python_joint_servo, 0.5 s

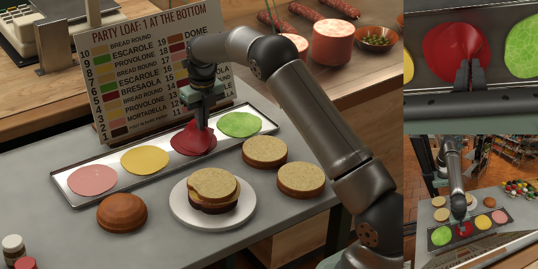R joints 83 52 -14 68 13 61 -8, 32 -655 55, 0 -1 -100, -100 0 0, 4. Torso joints 512. Camera 820 605 1070, -43 -69 -58, -84 53 -1
arm.servo_j([1.448, 0.909, -0.250, 1.182, 0.227, 1.071, -0.140])
arm.gripper.move(0.004)
torso.move(0.512)

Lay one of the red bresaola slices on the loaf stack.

arm.servo_j([1.389, 0.696, -0.277, 1.344, 0.198, 1.123, -0.116])
arm.gripper.move(0.005)
